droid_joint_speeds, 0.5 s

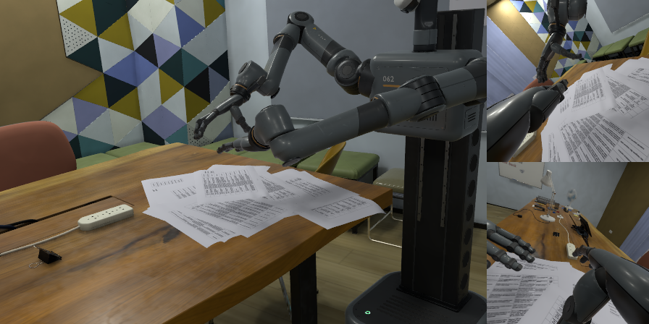R joints 31 129 -47 136 61 -25 95, 516 -372 936, 21 28 -94, 90 -43 8, 96, tips 17 -37 106, 32 130 107, 6 131 108, -21 131 104. L joints 92 7 -104 27 -6 67 89, 601 -199 884, -7 -27 -96, 24 93 -28, 27, tips 57 -103 74, 33 -140 100, 6 -153 102, -22 -144 97. Torso joints 522. Camera 1401 624 1258, -66 -70 -29, -71 70 -7

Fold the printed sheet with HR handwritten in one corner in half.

[0.00, -0.02, -0.04, 0.00, -0.09, 0.01, 0.06, 0.00, 0.000, 0.000, 0.000, 0.000, 0.000, 0.000, 0.000, 0.000, 0.000, 0.000, 0.000, 0.000, -0.02, 0.00, 0.00, 0.01, 0.00, -0.01, -0.01, 0.72, 0.000, 0.000, 0.000, 0.000, 0.000, 0.000, 0.000, 0.000, 0.000, 0.000, 0.000, 0.000, -0.089]
